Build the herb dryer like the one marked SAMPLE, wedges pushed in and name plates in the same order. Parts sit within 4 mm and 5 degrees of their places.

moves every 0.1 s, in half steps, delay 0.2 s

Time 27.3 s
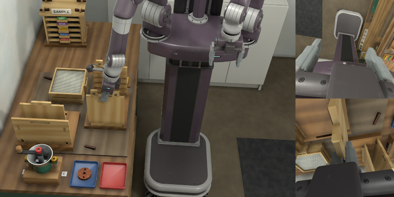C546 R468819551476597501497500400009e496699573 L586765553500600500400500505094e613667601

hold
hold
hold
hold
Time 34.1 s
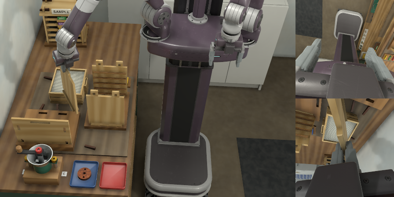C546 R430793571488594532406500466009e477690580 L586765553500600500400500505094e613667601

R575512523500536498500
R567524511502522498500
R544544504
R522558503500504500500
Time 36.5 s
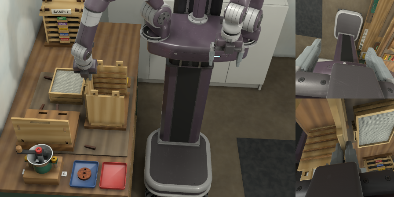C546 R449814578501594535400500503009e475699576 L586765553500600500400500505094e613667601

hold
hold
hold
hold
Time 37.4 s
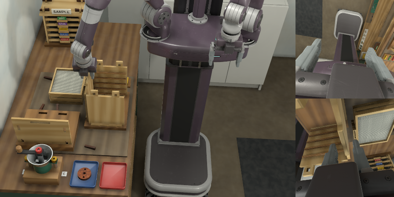C546 R448807576501594534400499504034e478694578 L586765553500600500400500505094e613667601

R483476529495522505500
R473486549492534508500
R465488566489544512500
R461478575487556513500
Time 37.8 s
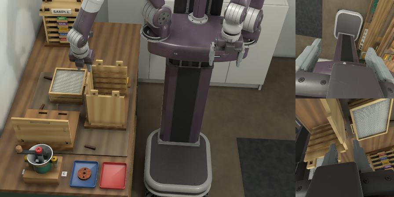C546 R444801582502596530403495522034e478690585 L586765553500600500400500505094e613667601

R460464577485562513500
R465440566485564511500
R474424552488560510500
R482432533490548506500
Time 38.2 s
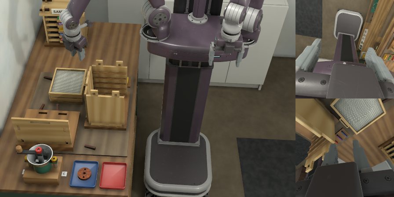C546 R436794597504598517422492562034e478685598 L586765553500600500400500505094e613667601

R489452520495532505500
R494474509498516502500
hold
hold
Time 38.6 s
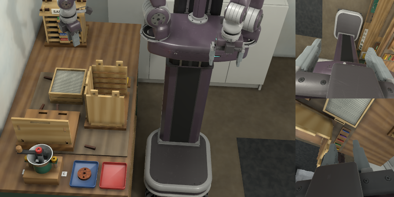C546 R433783602504599511440493580034e482681603 L586765553500600500400500505094e613667601

hold
R504498501
hold
R504498501
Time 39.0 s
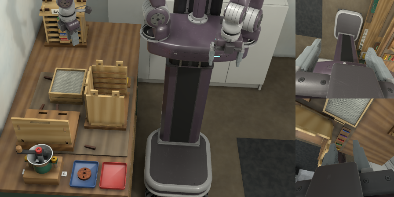C546 R433783602504599511440494580034e482681603 L586765553500600500400500505094e613667601

R504498499
hold
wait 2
B496500500
B486498501
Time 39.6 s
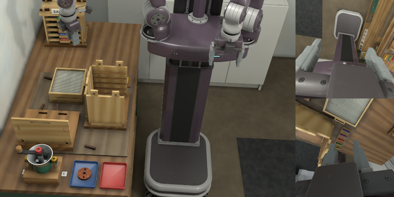C546 R433783602504599511440494580034e482681603 L586765553500600500400500505094e613667601

B472497502
B459495503
B449494503
B443493504
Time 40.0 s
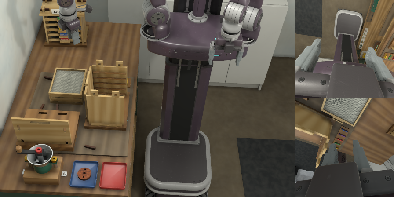C546 R433783608504599512440493580034e482681613 L586766559500600501400500504094e612667613

B443493504
B448494503
B456495502
B468497502
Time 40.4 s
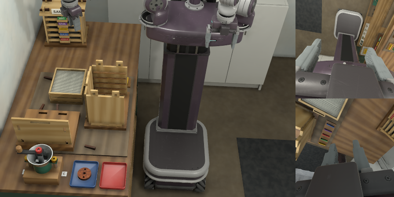C546 R431783633504599511439494579034e480681636 L584765586500600500400500503094e610667636

B484498501
hold
hold
hold
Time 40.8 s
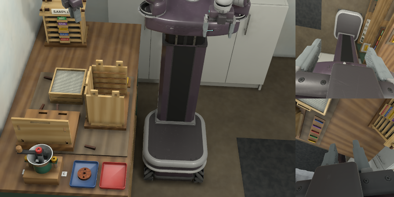C546 R430783644504599511439494579034e479681644 L584765598500600500400500503094e609667644

hold
hold
hold
hold
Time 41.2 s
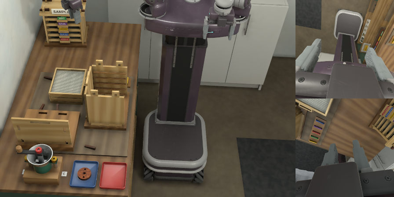C546 R430783641504599512439493579034e479681644 L584765595500600500400500503094e610667644

hold
hold
hold
R504512491498494500500
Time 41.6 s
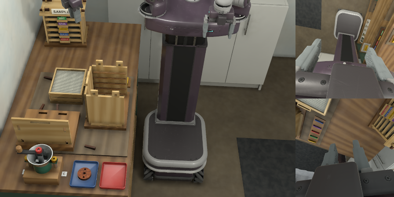C546 R430783642504599511439494579034e479681644 L584765596500600500400500503094e610667645

R507530479497486497500
R511552464495476495500
R512570449493468494500
R514586435489460493500
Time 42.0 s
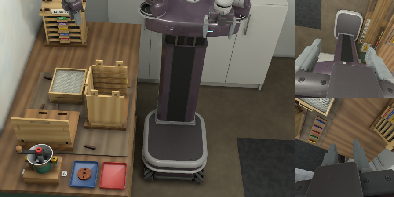C546 R430787639505599510433496574034e476684642 L584765596500600500400500503094e610667645

R515596428487456493500
R518602426487454493500
R517602428488452491500
R517600428488452491500
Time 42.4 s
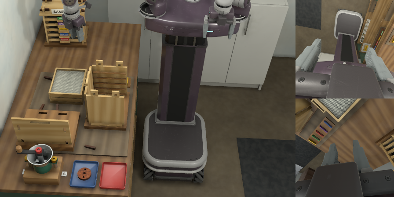C546 R433806626509599505415505552034e466695633 L584765596500600500400500503094e610667645

R517598428487454493500
R517588436489460495500
R515574448489466495500
R511554462491476496500
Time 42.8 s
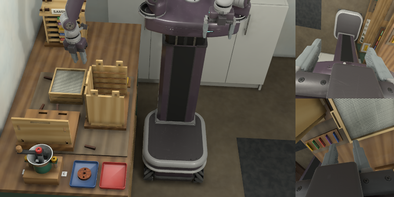C546 R436828611515599502403514520034e458712622 L584765596500600500400500503094e610667645

R508534475494484499500
R505514489
hold
hold
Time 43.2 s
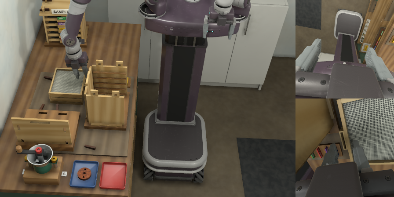C546 R438838603517598501402517503034e456720618 L584765596500600500400500503094e610667645

hold
hold
R500500500
R498500501
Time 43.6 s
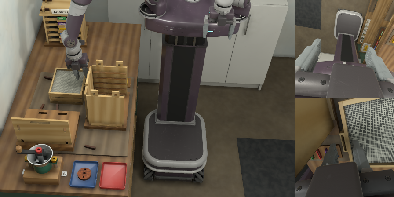C546 R438838603517599500402517503034e456720618 L584765596500600500400500503094e610667645

R500498502
hold
hold
hold
R506514501
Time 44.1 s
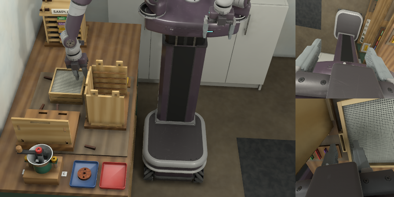C546 R438838603517599500402517503034e456720618 L584765596500600500400500503094e610667645

R508530502500498498500
R510534502
R508528502
R508524500
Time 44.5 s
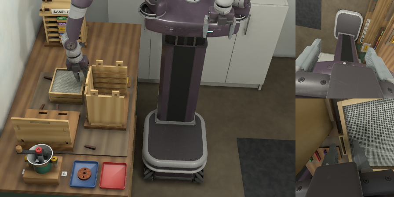C546 R439844603518598501402518502034e455725617 L584765596500600500400500503094e610667645

R506520499
R504510501
hold
hold
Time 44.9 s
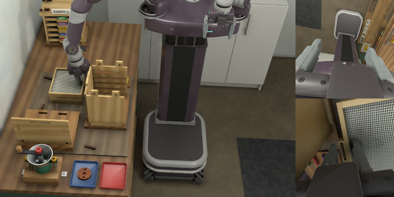C546 R440848603518598500402518502034e454728617 L584765596500600500400500503094e610667645

R503502503498500500466
hold
R504502501
hold
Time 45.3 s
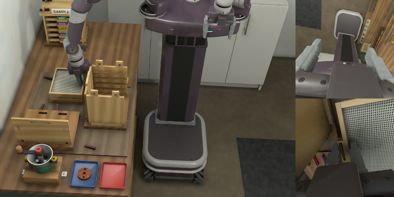C546 R440848603517598499402517502021e454728617 L584765596500600500400500503094e610667645

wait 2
R500482500
R498460501
R496442501
R500432502501500502500
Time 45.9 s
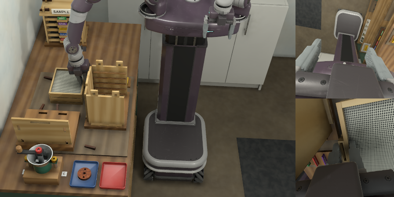C546 R439846603518598499402518502020e455725618 L584765596500600500400500503094e610667645

R505412503501500504500
R513394505501500506500
R519376507500500510500
R523370508502502511500
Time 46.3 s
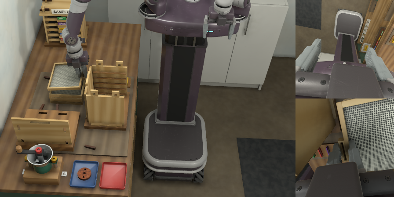C546 R439830604515599500401515502020e461709620 L584765596500600500400500503094e610667645

R528380503502500509500
R535400492502500507500
R549434467501500504500
R567464442
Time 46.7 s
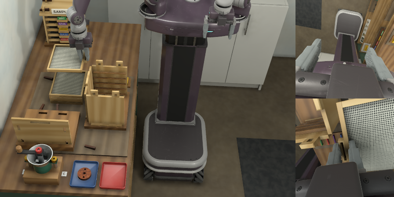C546 R444805604507600500400507503020e476689625 L584765596500600500400500503094e610667645

R586486424
R601494413
R616498421
R627498434
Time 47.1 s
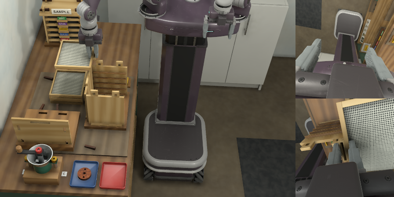C546 R459798592505600501400505503020e488685619 L584765596500600500400500503094e610667645

R635498452
R638496465
R640498474
R641498479
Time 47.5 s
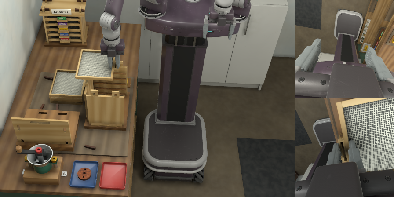C546 R485798579505600501400505503020e501684614 L584765596500600500400500503094e610667645

R641498479
R637500480
R622506482
R602518486
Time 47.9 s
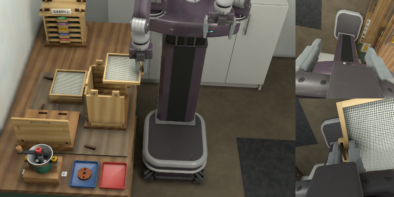C546 R514798574505600500400505503020e516683612 L584765596500600500400500503094e610667645

R568544492
R536574494
R513604499
R502620500
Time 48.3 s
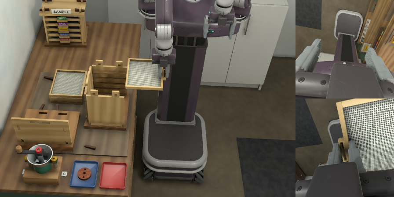C546 R532805571505600500400505503020e524689604 L584765596500600500400500503094e610667645

R497628503
R495628503
R495618505
R495604505
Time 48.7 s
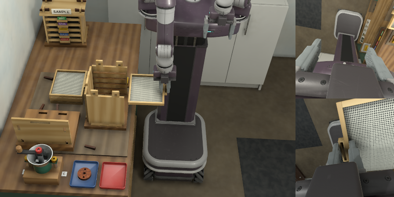C546 R533830571506600501400506503020e526710591 L584765596500600500400500503094e610667645

R497578505
R499550504
R500524502
R499508504500500502500
